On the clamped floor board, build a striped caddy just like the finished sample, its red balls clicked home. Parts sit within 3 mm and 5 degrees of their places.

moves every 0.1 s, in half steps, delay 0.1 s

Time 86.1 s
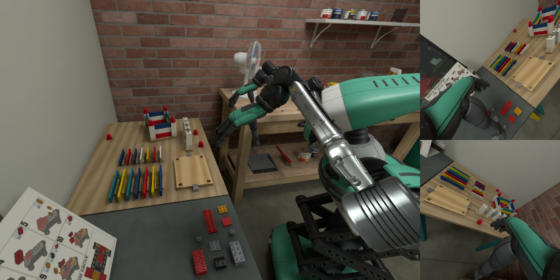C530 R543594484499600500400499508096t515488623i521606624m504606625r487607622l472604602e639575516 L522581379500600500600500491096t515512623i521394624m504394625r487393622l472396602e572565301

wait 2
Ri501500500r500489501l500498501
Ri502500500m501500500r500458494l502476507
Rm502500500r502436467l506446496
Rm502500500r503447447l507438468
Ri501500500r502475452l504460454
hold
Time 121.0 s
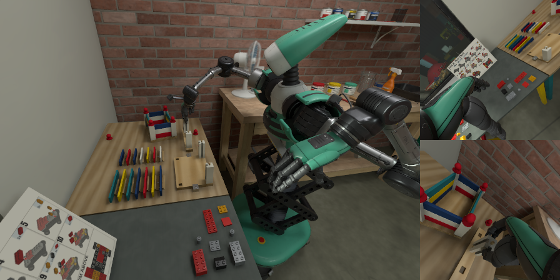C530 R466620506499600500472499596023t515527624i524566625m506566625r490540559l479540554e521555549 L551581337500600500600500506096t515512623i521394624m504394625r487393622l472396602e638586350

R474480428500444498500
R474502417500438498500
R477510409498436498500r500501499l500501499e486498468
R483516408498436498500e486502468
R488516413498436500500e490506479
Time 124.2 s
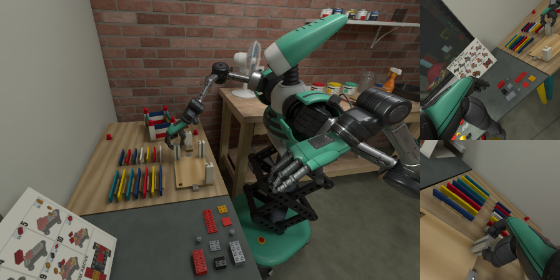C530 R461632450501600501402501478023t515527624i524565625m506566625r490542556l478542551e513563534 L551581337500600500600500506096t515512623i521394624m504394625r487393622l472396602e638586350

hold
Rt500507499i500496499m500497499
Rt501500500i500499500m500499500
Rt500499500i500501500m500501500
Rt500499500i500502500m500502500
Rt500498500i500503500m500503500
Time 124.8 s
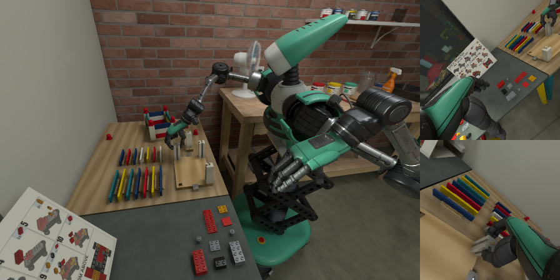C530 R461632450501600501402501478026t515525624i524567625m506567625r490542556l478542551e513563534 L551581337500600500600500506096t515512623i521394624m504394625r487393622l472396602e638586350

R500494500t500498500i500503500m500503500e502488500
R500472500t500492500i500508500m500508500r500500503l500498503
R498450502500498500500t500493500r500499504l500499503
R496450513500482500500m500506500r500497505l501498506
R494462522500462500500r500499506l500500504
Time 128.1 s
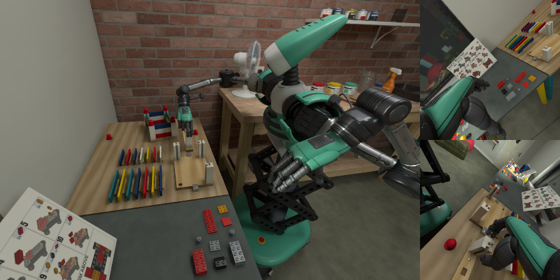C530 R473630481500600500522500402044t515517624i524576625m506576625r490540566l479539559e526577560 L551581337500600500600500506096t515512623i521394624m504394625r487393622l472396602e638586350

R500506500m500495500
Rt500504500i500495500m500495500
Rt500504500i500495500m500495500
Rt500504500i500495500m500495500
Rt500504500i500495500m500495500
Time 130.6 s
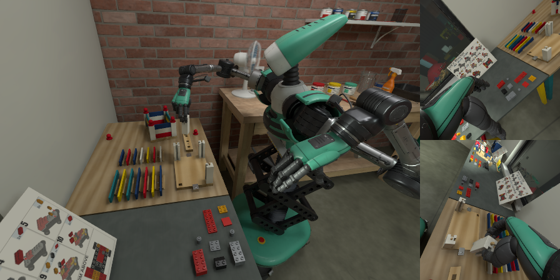C530 R472600458501600501476502403024t514526624i524565625m506565625r490542557l478542551e521559551 L551581337500600500600500506096t515512623i521394624m504394625r487393622l472396602e638586350

R498544394500562502500
R498546394500562502500
R496546393500562502500e480474382
R496546393500562502500e487482366
R496546395500562502500e496500358
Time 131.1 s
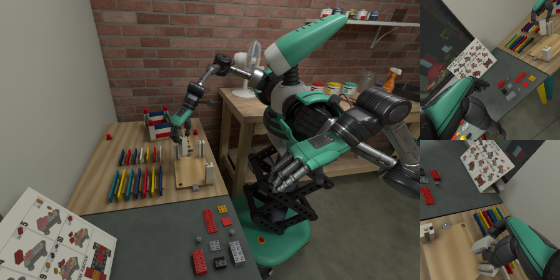C530 R471614427503600501422503437023t514526624i523565625m507565625r490542556l478542551e514550518 L551581337500600500600500506096t515512623i521394624m504394625r487393622l472396602e638586350

R496544403500558502500e500528368
R498540413500552502500e503558385
R499544443500536502500e502566422
R499538472500518502500e501552463
R500524492t502511498
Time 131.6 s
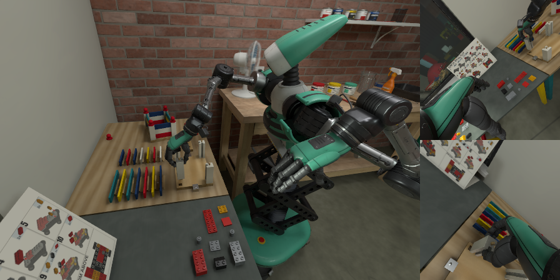C530 R470625405503600501403503476023t514527624i523565625m507565625r490542556l478542551e514562493 L551581336500600500600500506096t515512623i521394624m504394625r487393622l472396602e638586350

Rt502509498i500495499m499495498
hold
Rt501510498
Rm500496499
hold
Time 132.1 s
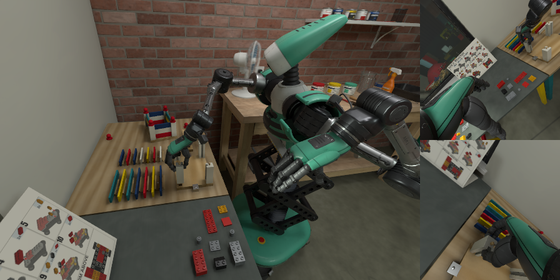C530 R471627405502600501403502477024t515526624i524565625m506565625r490542556l478542551e514563493 L551581337500600500600500506096t515512623i521394624m504394625r487393622l472396602e638586350

hold
R500500500
R500504500496496499500
R500508500e494518513
R500510502e496522509
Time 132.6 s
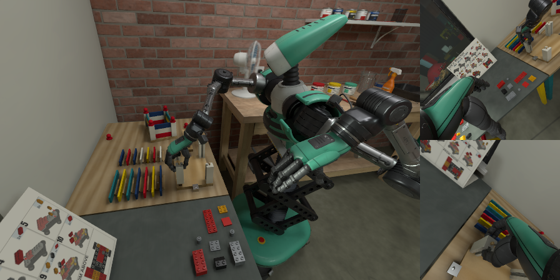C530 R471628405502600499403502476024t515526624i524565626m506565626r490542556l478542551e514563493 L551581337500600500600500506096t515512623i521394624m504394625r487393622l472396602e638586350

R502510502e497522505
R502510500e498518502
R500510500e498518502
R500514500t501511497i499494498m500495498e498520502
R500500500t501514497i499493498m500494498e500498500
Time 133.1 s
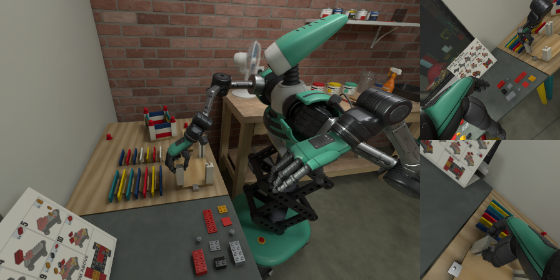C530 R471630405502600499403502475024t515526624i524565625m506565625r490542556l478542551e513570495 L552581337500600500600500506096t515512623i521394624m504394625r487393622l472396602e638586350

R498494500
hold
Rt501514496
Rm499494497
hold
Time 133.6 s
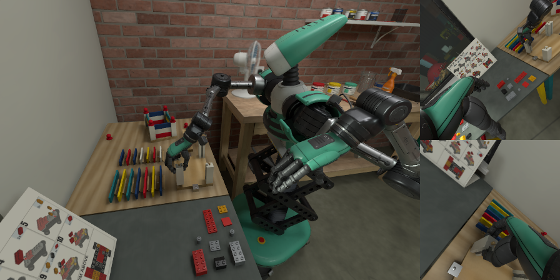C530 R470629405503600499403502475023t515527624i524565625m507565625r490542556l478542551e513568495 L551581337500600500600500506096t515512623i521394624m504394625r487393622l472396602e638586350

Rt501511498i499494499m500495498
R500502502t501509498i499495499m500496499
R500504502
R500506500
R500508500
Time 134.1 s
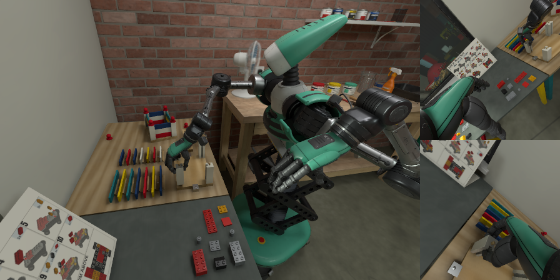C530 R470630405503600499403502475023t514526624i524565626m506565625r490542556l478542551e513569495 L551581337500600500600500506096t515512623i521394624m504394625r487393622l472396602e638586350

R502508500
R502506500
R500506500
R500506500
R500506500
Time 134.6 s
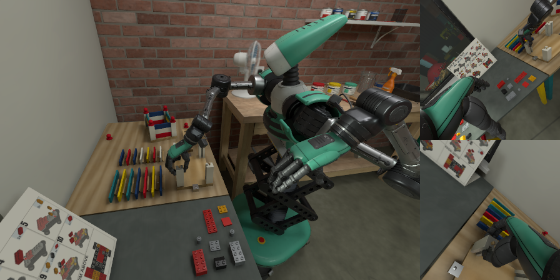C530 R470632405503600499403502475023t514526624i524565626m506565625r490542556l478542551e513570495 L551581337500600500600500506096t515512623i521394624m504394625r487393622l472396602e638586350

R500506500
R502508500
Rt501511497i499494498m500495498
R500508500t502512497m500494498
Rt502514497i499493498
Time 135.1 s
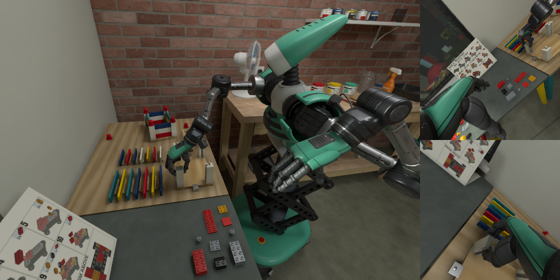C530 R470633405502600499403502475023t514526624i524565625m506565625r490542556l478542551e513570494 L551581337500600500600500506096t515512623i521394624m504394625r487393622l472396602e638586350

R502504500
R502502502
R502504502
R502502500
R502502498
hold
R500500498
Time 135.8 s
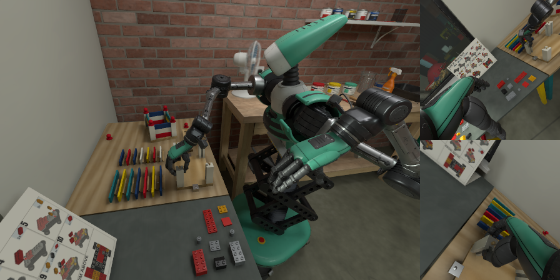C530 R471633405503600499403502475023t514527624i524565625m506565625r490542556l478542551e513570494 L551581337500600500600500506096t515512623i521394624m504394625r487393622l472396602e638586350

R498500498
R498502500t502512497
R500506502t502510498i499495499m500495499
R500506500t502511497i499494498m500495498
R498506500t502513497i499493498m499494498
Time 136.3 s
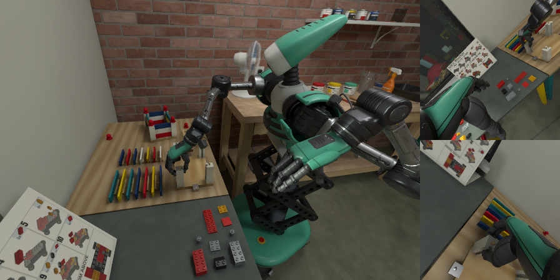C530 R470633405503600499403502475023t514527624i524565625m506565625r490542556l478542551e513571494 L551581337500600500600500506096t515512623i521394624m504394625r487393622l472396602e638586350

hold
R498502500t502514497
R498502502
hold
R501500504
R501500506
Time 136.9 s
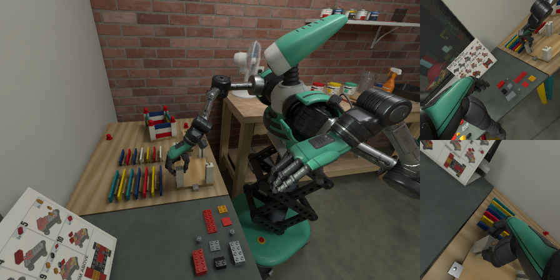C530 R470633405503600499403502475023t515526624i524565625m506564625r490542556l478542551e513571495 L551581337500600500600500506096t515512623i521394624m504394625r487393622l472396602e638586350

Rt501512497i499494498m500495498
R502498500t501510498i499495499m500496499
R504500499t501511497i499494498m500495498
R502504500t501509498i500495499m500496499
R500506500
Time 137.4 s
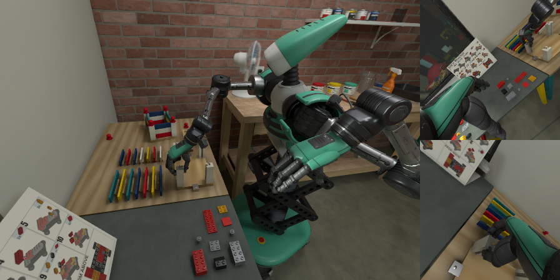C530 R471633405503600499403502475023t515526624i523565625m506565625r490542556l478542551e513570495 L551581337500600500600500506096t515512623i521394624m504394625r487393622l472396602e638586350

R502506500t501511497i499494498m500495498
R502506502t501512497i499493498
Rt501513497i499492498m500494498
R504504497m500494498
hold
R504502497i499493498
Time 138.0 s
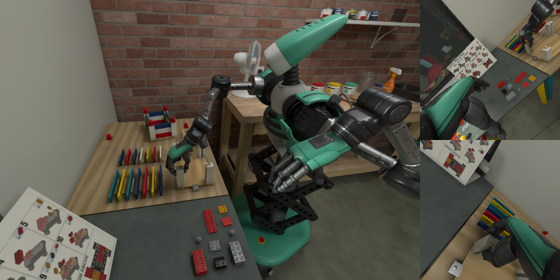C530 R471633405502600499403502475023t514527624i524565625m506565625r490542556l478542551e513571495 L551581337500600500600500506096t515512623i521394624m504394625r487393622l472396602e638586350

R502500498
R501502496
R501500496
R499498496
R500502498
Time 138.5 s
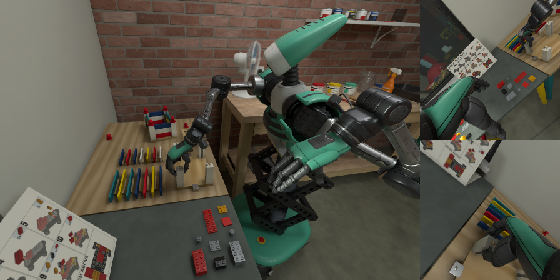C530 R471633404503600499403502475023t514527624i524565625m506565625r490542556l478542551e513571494 L551581337500600500600500506096t515512623i521394624m504394625r487393622l472396602e638586350

R500504500t501510498i499495499m500496499
hold
R500506500t502511497i499494498m500495498
R500506502t502513497i499493498m500494498
R498504500t502514497
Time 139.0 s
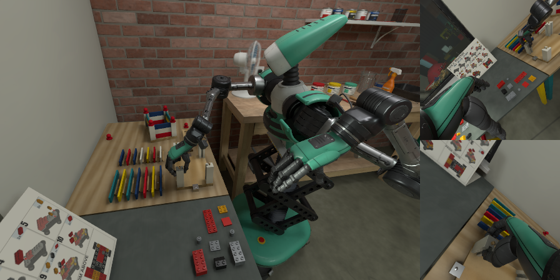C530 R471633404503600499403502475023t514526624i524565625m506565625r490542556l478542551e513571494 L551581337500600500600500506096t515512623i521394624m504394625r487393622l472396602e638586350

R496502499
hold
R498500500
R496500503
hold
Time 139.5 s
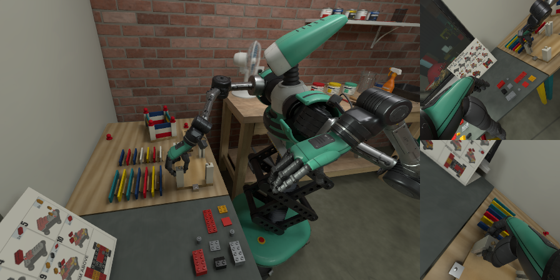C530 R470633404503600499403503475023t514527624i524565625m507565625r490542556l478542551e513571494 L551581337500600500600500506096t515512623i521394624m504394625r487393622l472396602e638586350

R496500503
R496498503
R498502502t502512497
R500504500t502509498i499495499m499496499
R500506500t501510498
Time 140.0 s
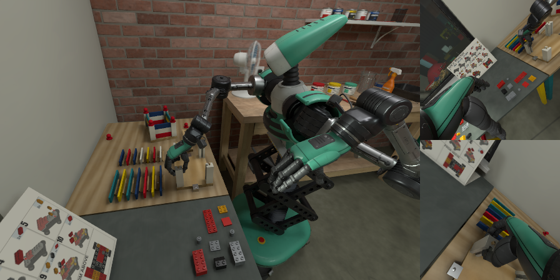C530 R470633405503600499403503475023t515527624i524565625m507565625r490542556l478542551e513571494 L551581337500600500600500506096t515512623i521394624m504394625r487393622l472396602e638586350

R498506502t501512497i499494498m499495498
Rt501513497i499493498
Rt501514496
R498502502m500495498
R497502505500500500500
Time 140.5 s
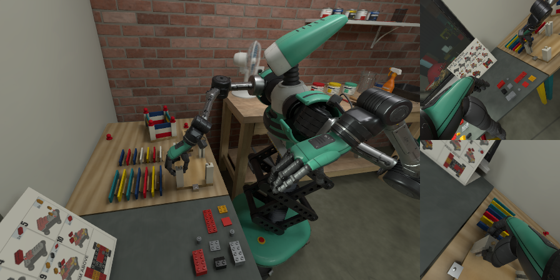C530 R470633405503600499403502475023t515526624i524565625m506564625r490542556l478542551e513571495 L551581337500600500600500506096t515512623i521394624m504394625r487393622l472396602e638586350

R499502506
R501500506
R501502504
R502500500t501512497i499494498
R504500499t501510498i500495499m500496499
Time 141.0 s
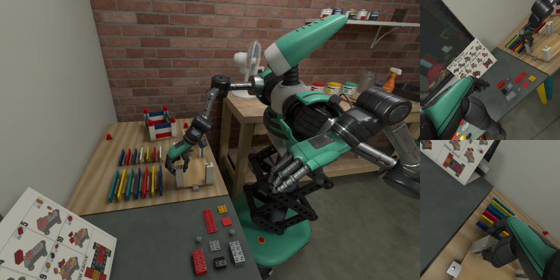C530 R470633406503600498403502475023t515527624i524565625m506565625r490542556l478542551e513571496 L551581337500600500600500506096t515512623i521394624m504394625r487393622l472396602e638586350

R504502499t501509498
R504504501
Rt500510498
R500506502t500511497i499494498m500495498
Rt500513497i499493498m500494498
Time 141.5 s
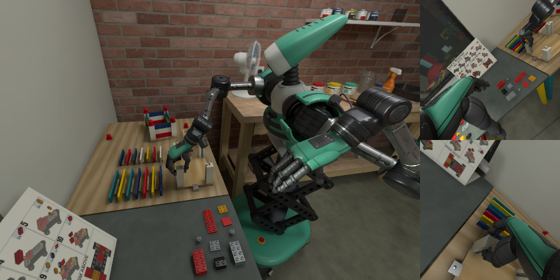C530 R471633406502600498403502475023t515527624i524565625m506565625r490542556l478542551e513571496 L551581337500600500600500506096t515512623i521394624m504394625r487393622l472396602e638586350

hold
R504502499
hold
R502506500
hold
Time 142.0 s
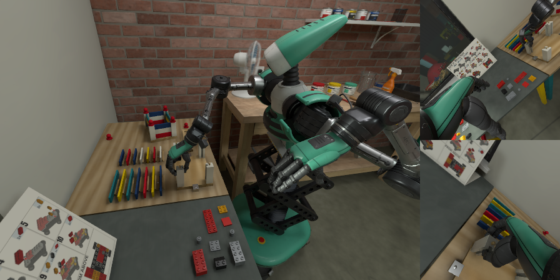C530 R471633405502600498403502475023t515527624i524565625m506565625r490542556l478542551e513571495 L551581337500600500600500506096t515512623i521394624m504394625r487393622l472396602e638586350

R500508502
hold
R502506502
R504504501
R502504500
R500506500
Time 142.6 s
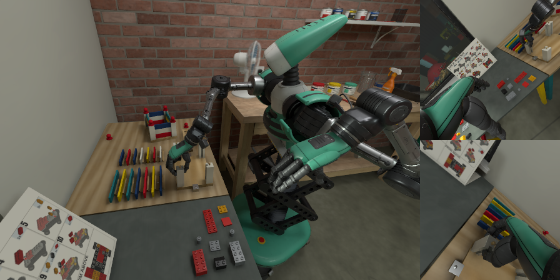C530 R471633405502600498403502475023t515527624i524565625m506565625r490542556l478542551e513571495 L551581337500600500600500506096t515512623i521394624m504394625r487393622l472396602e638586350

R500508500
hold
hold
R506506499
R504504499
R500506500
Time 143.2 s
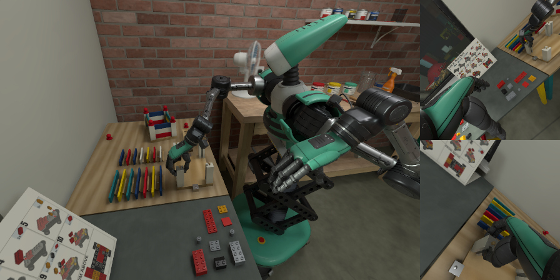C530 R471633405502600498403502475023t514527624i524565625m506565625r490542556l478542551e513571495 L551581337500600500600500506096t515512623i521394624m504394625r487393622l472396602e638586350

hold
hold
R502508500t502513497
R502506500
R504504497
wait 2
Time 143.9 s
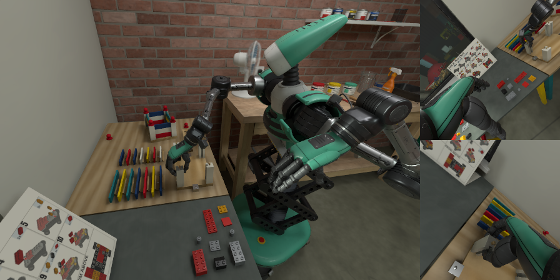C530 R471633405503600499403502475023t514527624i524565625m506565625r490542556l478542551e513572495 L551581337500600500600500506096t515512623i521394624m504394625r487393622l472396602e638586350

R500506500
R500508500
R502508500
R504506497
R503504495
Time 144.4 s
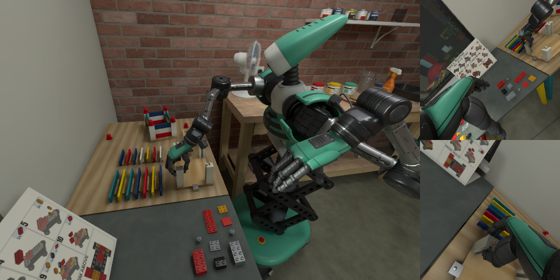C530 R471633405502600498403502475023t514527624i524565625m506565625r490542556l478542551e513572495 L551581337500600500600500506096t515512623i521394624m504394625r487393622l472396602e638586350

R502504498
R500506500
hold
R502508500
hold
R501506496
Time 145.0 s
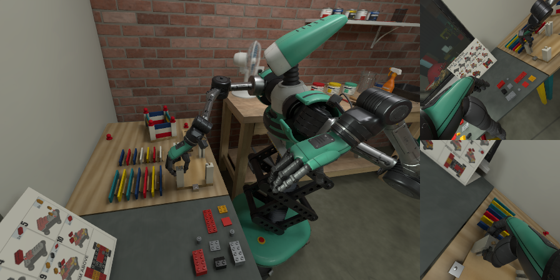C530 R471633405502600499403502475023t514527624i524565625m506565625r490542556l478542551e513572495 L551581337500600500600500506096t515512623i521394624m504394625r487393622l472396602e638586350

R502504498
hold
R500506500
R502508500
R502508500t503513497i498493498m499493497
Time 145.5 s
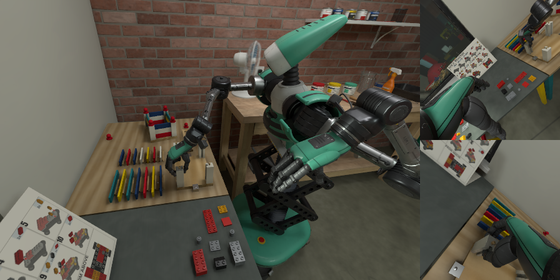C530 R471633405503600499403502475023t514527624i524565625m506565625r490542556l478542551e513572494 L551581337500600500600500506096t515512623i521394624m504394625r487393622l472396602e638586350

hold
R499506496
R499504494
hold
R498502498
R496502499
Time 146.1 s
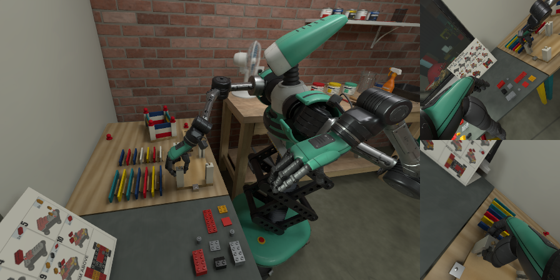C530 R471633404503600499403502475023t514527624i523565625m506564625r490542556l478542551e513572494 L551581337500600500600500506096t515512623i521394624m504394625r487393622l472396602e638586350

R494502501
R496500503m500495498
hold
R498500498
R496498501
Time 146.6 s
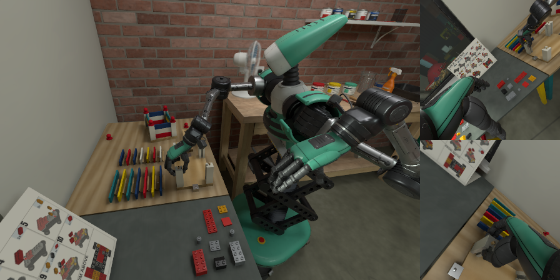C530 R470633404503600499403503475023t515527624i523565625m506564625r490542556l478542551e513572494 L551581337500600500600500506096t515512623i521394624m504394625r487393622l472396602e638586350

R498502502
R498504502t501512498m500495499
R498506500t501510498i500495499m500496499
R500506500t501511498i500494499
R502508500t501513496m500495498
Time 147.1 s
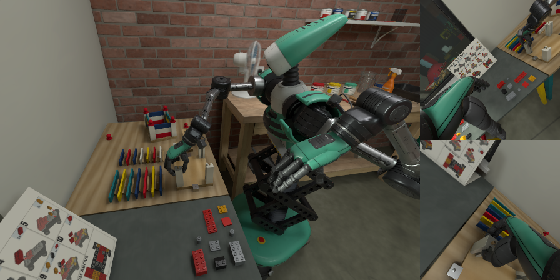C530 R469633405503600499403503475023t515526624i523564625m506564625r490542556l478542551e513572494 L551581337500600500600500506096t515512623i521394624m504394625r487393622l472396602e638586350

R500506500t501514496i499493498
R496504503
R498504502
R500502502t501514497
R499500506
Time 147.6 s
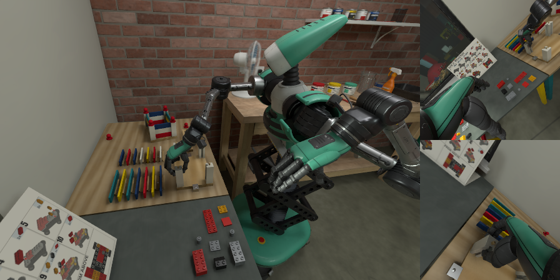C530 R470633405503600499403502475023t515526624i524564625m506564625r490542556l478542551e513572495 L551581337500600500600500506096t515512623i521394624m504394625r487393622l472396602e638586350

hold
R499500504
R503500504
R502502502
R500504498t500510498i499495499m500497499
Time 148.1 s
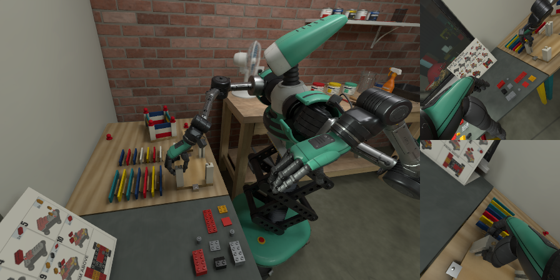C530 R470633406503600499403502475023t515526624i524564625m506564625r490542556l478542551e512572496 L551581337500600500600500506096t515512623i521394624m504394625r487393622l472396602e638586350

R500506498
Rt500512498m500496499
R500506502t500514496i499494498
R501504504m500495498
R501502504
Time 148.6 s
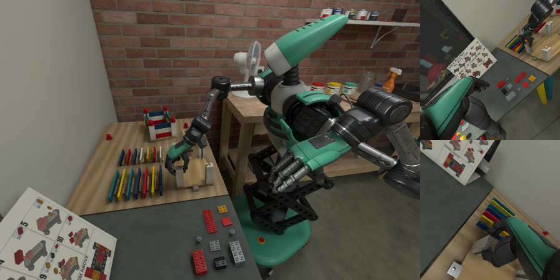C530 R470633405503600498403502475023t515526624i523564625m506564625r490542556l478542551e513572495 L551581337500600500600500506096t515512623i521394624m504394625r487393622l472396602e638586350

R501502504i500493498
hold
R504500499
R504502499
R504504499t500512498i499494499
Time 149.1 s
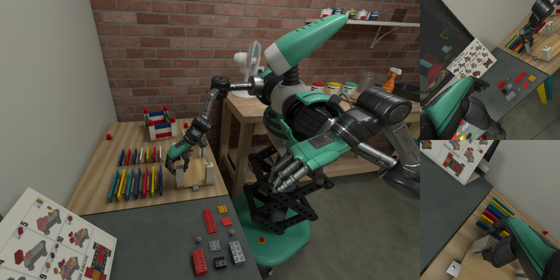C530 R470633406503600499403502475023t515527624i524565625m506565625r490542556l478542551e512572496 L551581337500600500600500506096t515512623i521394624m504394625r487393622l472396602e638586350

R502506500t500510498i499495499m500496499
Rt500511498i499494499m500495499
R502506502t501512497i499493498
R503504504t501513497m499494498
R505502503
